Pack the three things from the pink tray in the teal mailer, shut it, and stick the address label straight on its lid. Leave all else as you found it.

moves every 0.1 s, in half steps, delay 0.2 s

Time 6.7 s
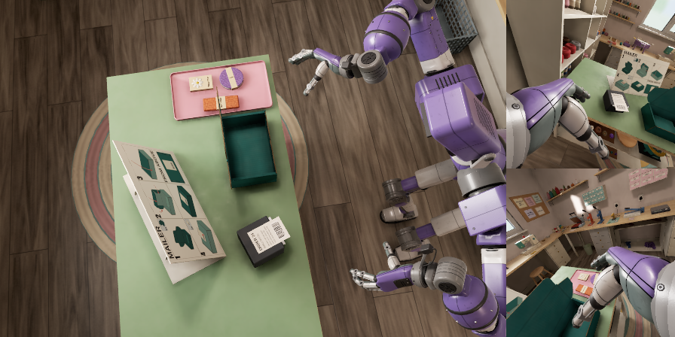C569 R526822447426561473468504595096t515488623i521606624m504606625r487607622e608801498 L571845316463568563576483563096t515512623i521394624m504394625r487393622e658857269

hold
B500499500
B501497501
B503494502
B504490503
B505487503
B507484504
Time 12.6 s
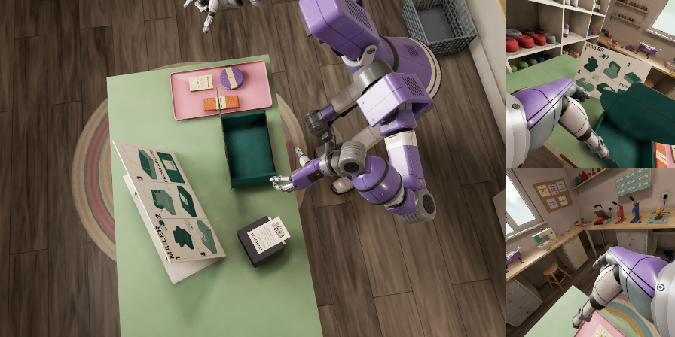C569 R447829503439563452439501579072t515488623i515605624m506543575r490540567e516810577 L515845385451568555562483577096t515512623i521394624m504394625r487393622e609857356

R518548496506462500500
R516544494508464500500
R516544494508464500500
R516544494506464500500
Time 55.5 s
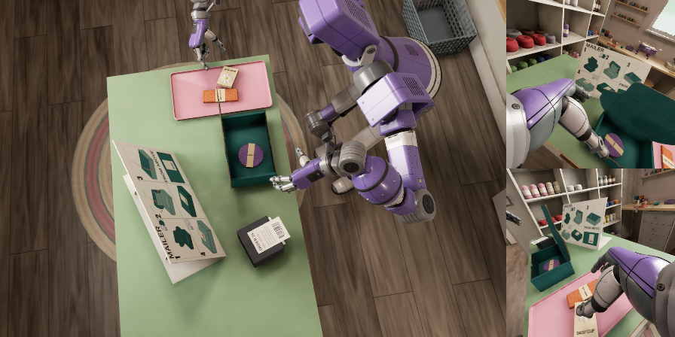C569 R456875498551573454434499425050t515503625i515591626m506543575r490540566e506839579 L515845385451568555562483577096t515512623i521394624m504394625r487393622e609857356

R496494532500538500500
R496496530498538498500
R496496532498538498500
R498494532500538500500e546516526
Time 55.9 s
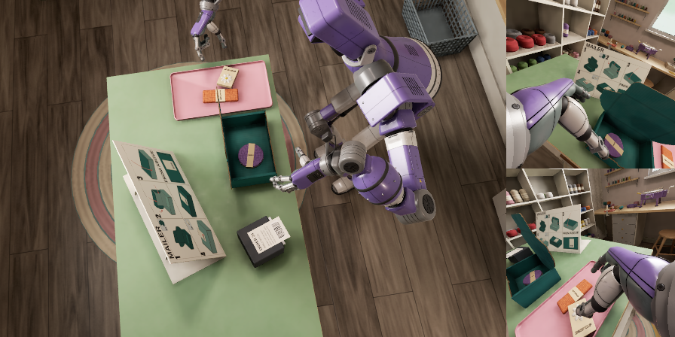C569 R454874505534572439413500450050t515503625i515591626m506543575r490540566e519844589 L515845385451568555562483577096t515512623i521394624m504394625r487393622e609857356

R496494530500538500500
R498496528500536500500
R498494526498532498500
R498494520498524498500
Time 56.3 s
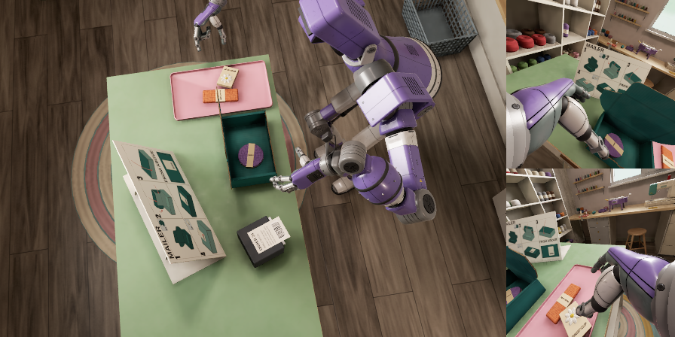C569 R453872511517572432403499476050t515503625i515591626m506543575r490540566e529848594 L515845385451568555562483577096t515512623i521394624m504394625r487393622e609857356

R498498512500516500500
R498500506500508500500
hold
hold
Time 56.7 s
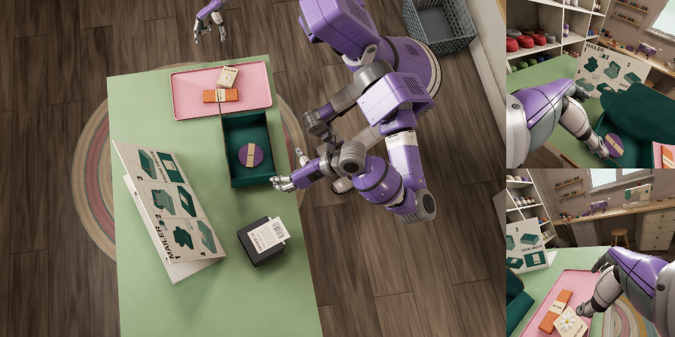C569 R452872514508571430401500489050t515503625i515591626m506543575r490540566e533849595 L515845385451568555562483577096t515512623i521394624m504394625r487393622e609857356

hold
B499501499
B496505496
B492511492
B488517488
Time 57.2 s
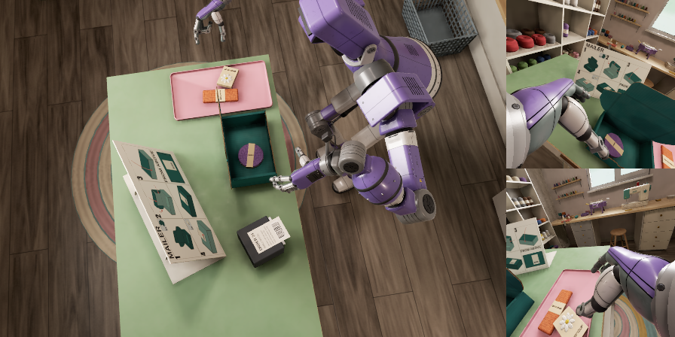C569 R452872514508571430401500489050t515503625i515591626m506543575r490540566e533849595 L515845385451568555562483576096t515512623i521394624m504394625r487393622e609857356

B484522484
B482526481
B479530478
B477533475
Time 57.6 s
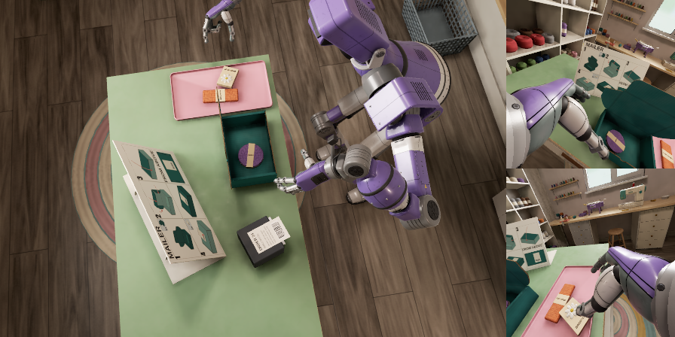C569 R464872515505571429400500494050t515503625i515591626m506543575r490540566e548849592 L520845383454568557566483573096t515512623i521394624m504394625r487393622e613857350

B475536473
B474537473
B473538472
B474537473
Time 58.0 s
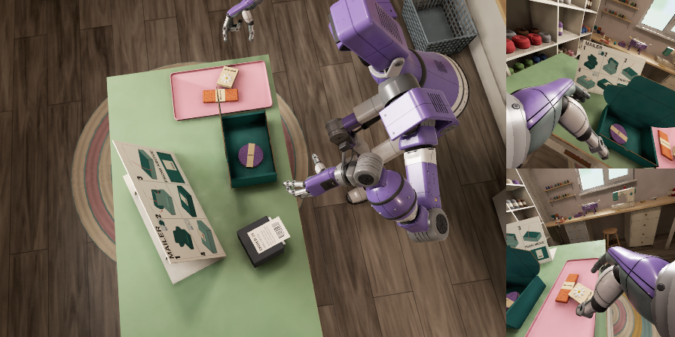C569 R482872516499571429400500501050t515503625i515591626m506543575r490540566e572849586 L528845380458568560571483568096t515512623i521394624m504394625r487393622e618857339

B475536473
B476534474
B479530477
B481526480
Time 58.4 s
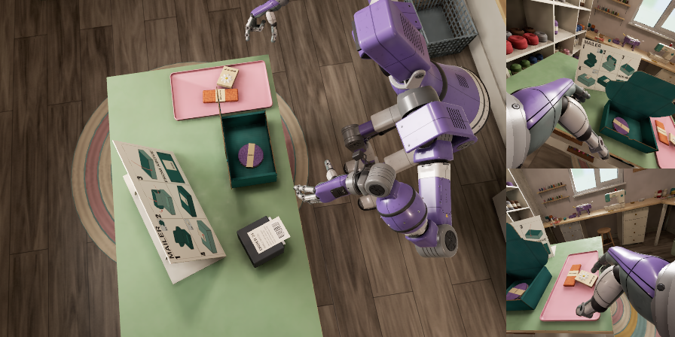C569 R499872515494571430400500508050t515503625i515591626m506543575r490540566e591849579 L535845376463568563576483563096t515512623i521394624m504394625r487393622e621857331

B485521484
B488517488
B492512492
B496505496
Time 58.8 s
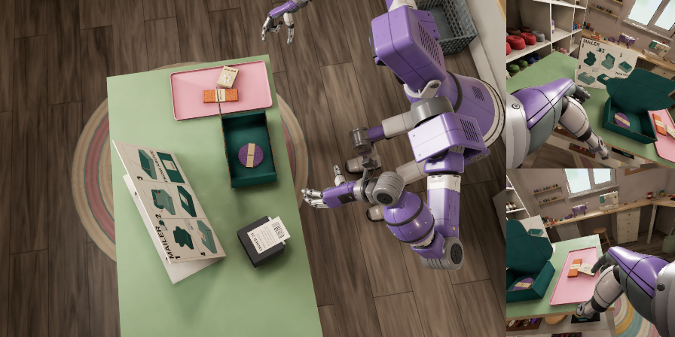C569 R512872514490571430401500514050t515503625i515591626m506543575r490540566e608849572 L541845373466568565579483559096t515512623i521394624m504394625r487393622e624857323

hold
hold
R500500500
hold
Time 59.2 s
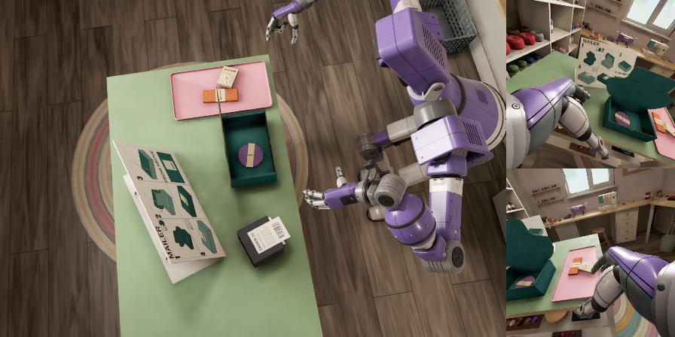C569 R514872514489571430401500515050t515503625i515591626m506543575r490540566e613849570 L541845372467568566580483558096t515512623i521394624m504394625r487393622e625857320

hold
hold
hold
Re498512498
Re498522498
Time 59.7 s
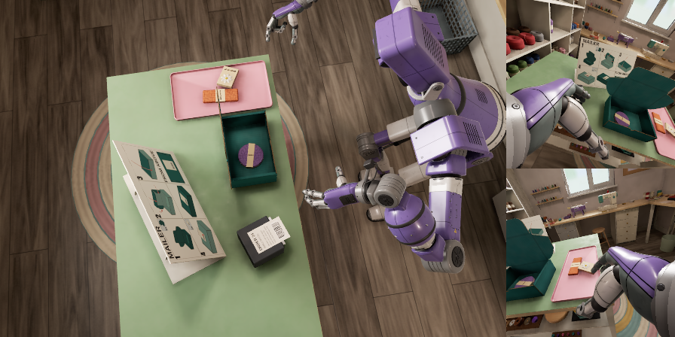C569 R514872513489571430401500515050t515503625i515591626m506543575r490540566e613849570 L541845372467568566580483558096t515512623i521394624m504394625r487393622e625857320

Re494526496
Re494524496
Re496526496
Re498530496
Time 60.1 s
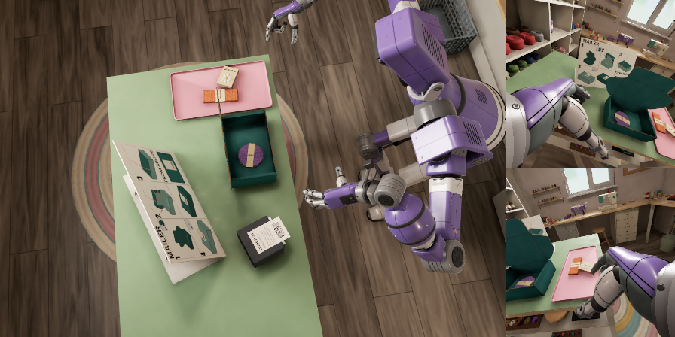C569 R514871513489571430401500515050t515503625i515591626m506543575r490540566e612853570 L541845372467568566580483558096t515512623i521394624m504394625r487393622e625857320

Re494532494
Re492536492
Re490538490
Re488542488
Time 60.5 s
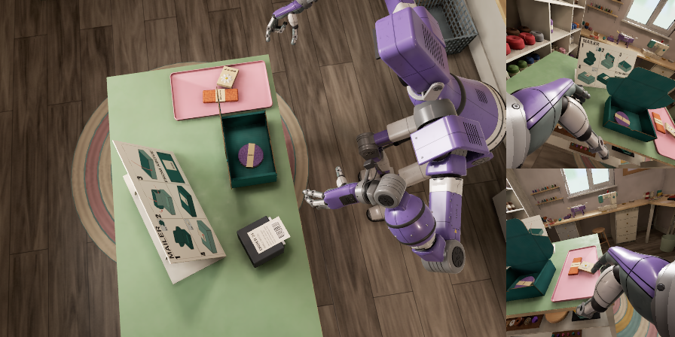C569 R514872513489571430401500515050t515503625i515591626m506543575r490540566e611861568 L541845372467568566580483558096t515512623i521394624m504394625r487393622e625857320

Re488546486
Re484550482
Re480552478
Re476556474
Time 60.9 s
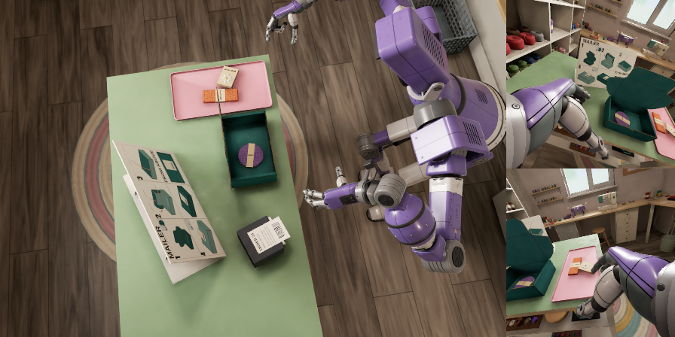C569 R514872513489571430401500515050t515503625i515591626m506543575r490540566e609868566 L541845372467568566580483558096t515512623i521394624m504394625r487393622e625857320

Re474554470
hold
Re492514490
hold
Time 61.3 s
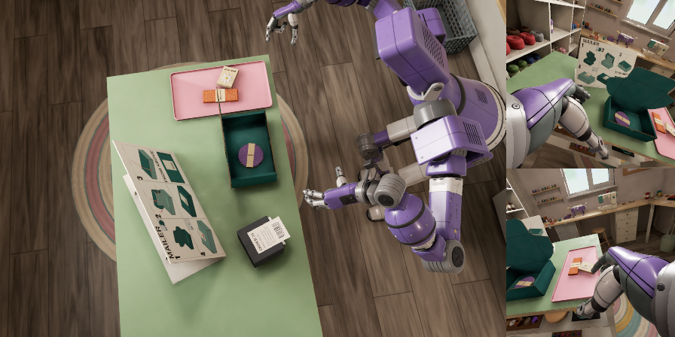C569 R514871513489571430401500515050t515503625i515591626m506543575r490540566e604880560 L541845372467568566580483558096t515512623i521394624m504394625r487393622e625857320

hold
R478504490502502500500
R454508480504504500500
R432512469506506498500
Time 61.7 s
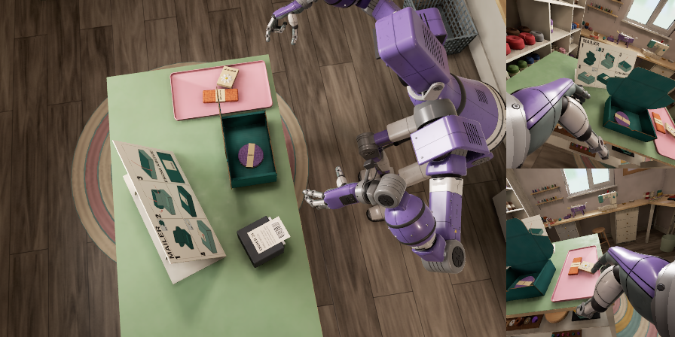C569 R514872513489571430401500515050t515503625i515591626m506543575r490540566e603881560 L541845372467568566580483558096t515512623i521394624m504394625r487393622e625857320

R416516467510510498500e434452501
R406518467512512498500e418474481
R402518467512514498500
R402524467512512498500
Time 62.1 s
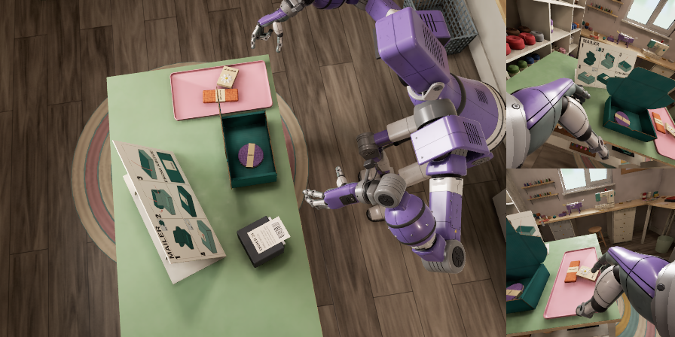C569 R496875506487576436402501521050t515503625i515591626m506543575r490540566e589872560 L542845372467568565580483558096t515512623i521394624m504394625r487393622e625857320

R404530467512512500500
R410540469510510500500
R418546473508508500500
R438544480
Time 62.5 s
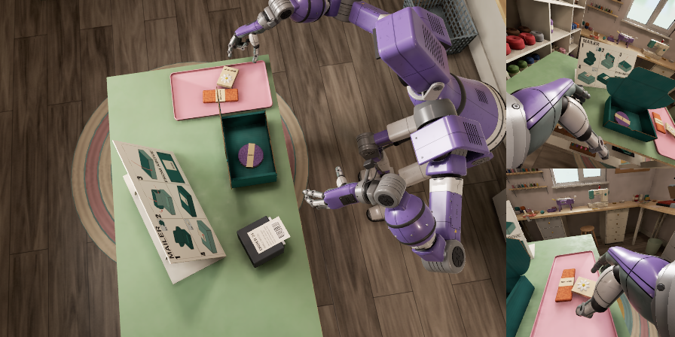C569 R476882500484581443404501528050t515503625i515591626m506543575r490540566e571875547 L541845372467568565580483558096t515512623i521394624m504394625r487393622e625857320

R458538488
R480524496
R494508498
hold
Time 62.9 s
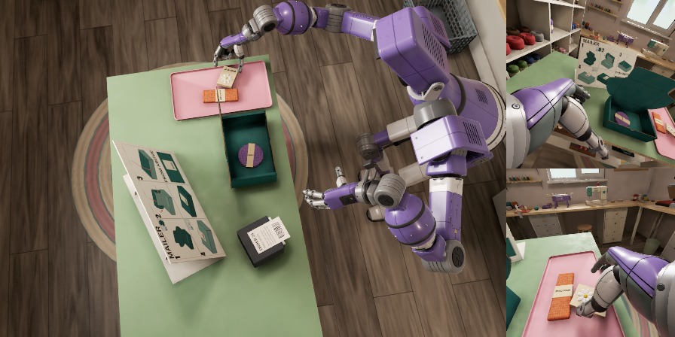C569 R466890498483582445405500530050t515503625i515591626m506543575r490540566e565878539 L541845372467568566580483558096t515512623i521394624m504394625r487393622e625857320

hold
R500516500
R500534500
R500546500
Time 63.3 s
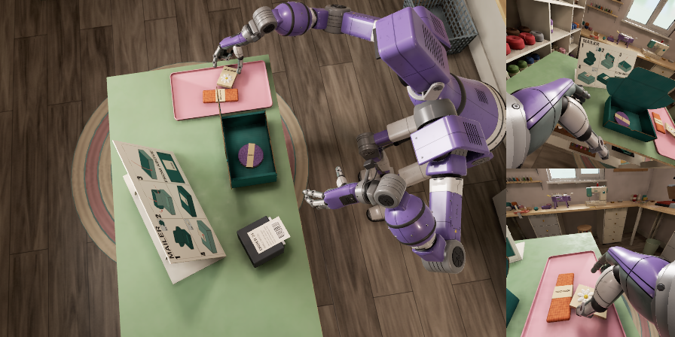C569 R466890497482582445405500530050t515503625i515591626m506543575r490540566e565878539 L541845372467568566580483558096t515512623i521394624m504394625r487393622e625857320

R500544500
R500538500
R500532500
R500528502
